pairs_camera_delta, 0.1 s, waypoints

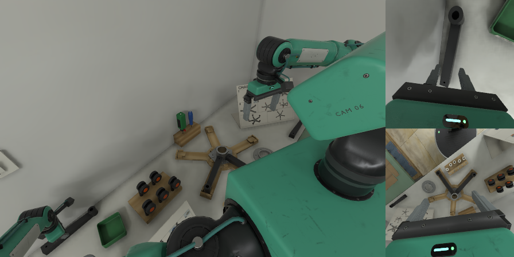R 241 -60 642, 6 76 65, -90 32 -29, 110. L -545 424 744, -16 61 78, 73 60 -32, 47. Base. Camera 852, -5 -76 -65

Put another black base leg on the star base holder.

R: rotation rx=-0.2 ry=-0.2 rz=+0.3 | L: position x=-7 y=+28 z=+35 rotation rx=-0.1 ry=+0.0 rz=+0.0 | base forward=+0 left=+1 turn_left=+0.0
